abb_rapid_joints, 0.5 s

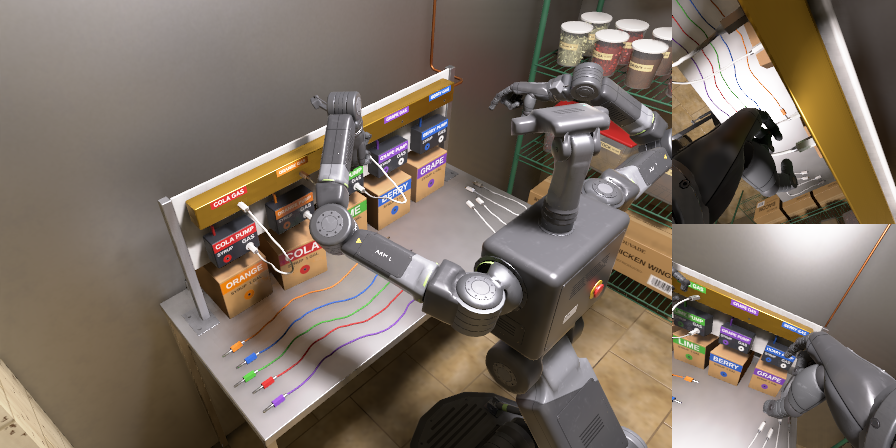R joints 102 94 -53 129 95 -71 46, 355 -327 405, 36 30 -88, 93 -4 37, 50, tips 16 2 125, 15 91 125, 6 44 74, -10 40 66, -22 39 59. L joints 99 18 -59 70 91 -103 153, 553 18 360, 19 -83 -53, 3 -54 84, 18, tips 16 -24 106, 17 -70 107, 6 -44 68, -10 -41 61, -21 -39 54. Torso joints 310. Base. Camera -333 810 1103, 61 -46 -64, -64 -76 -6
T_ROB_R: MoveAbsJ [102.3,94.3,-53.3,128.7,95.0,-71.0,45.9], vmax, fine, tool0;
T_ROB_R: g_MoveTo 50.4;
T_ROB_R: Set_thumb [16.3,2.2,124.5];
T_ROB_R: Set_index [14.9,91.4,125.3];
T_ROB_R: Set_middle [6.3,43.8,73.8];
T_ROB_R: Set_ring [-9.6,40.1,66.0];
T_ROB_R: Set_little [-21.6,39.4,59.3];
T_ROB_L: MoveAbsJ [98.6,18.3,-59.4,69.9,90.7,-102.5,153.2], vmax, fine, tool0;
T_ROB_L: g_MoveTo 17.7;
T_ROB_L: Set_thumb [16.1,-24.3,106.5];
T_ROB_L: Set_index [17.0,-70.4,107.4];
T_ROB_L: Set_middle [6.4,-43.6,68.3];
T_ROB_L: Set_ring [-10.3,-40.7,60.6];
T_ROB_L: Set_little [-21.5,-39.5,54.5];
Set_torso [309.9];
Set_base [0.0,0.0,0.0];

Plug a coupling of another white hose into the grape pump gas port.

T_ROB_R: MoveAbsJ [97.4,92.7,-55.9,138.9,73.1,-80.9,74.5], vmax, fine, tool0;
T_ROB_R: g_MoveTo 50.6;
T_ROB_R: Set_thumb [14.8,2.3,124.6];
T_ROB_R: Set_index [14.8,90.8,125.4];
T_ROB_R: Set_middle [6.3,43.9,73.3];
T_ROB_R: Set_ring [-9.6,40.1,66.1];
T_ROB_R: Set_little [-21.3,39.3,58.6];
T_ROB_L: MoveAbsJ [104.5,27.9,-64.6,81.7,100.7,-101.4,156.6], vmax, fine, tool0;
T_ROB_L: g_MoveTo 18.5;
T_ROB_L: Set_thumb [16.2,-23.6,106.6];
T_ROB_L: Set_index [17.0,-70.3,108.0];
T_ROB_L: Set_middle [6.4,-43.6,73.7];
T_ROB_L: Set_ring [-10.3,-40.7,64.6];
T_ROB_L: Set_little [-21.4,-39.3,57.3];
Set_torso [308.7];
Set_base [0.1,0.0,0.0];
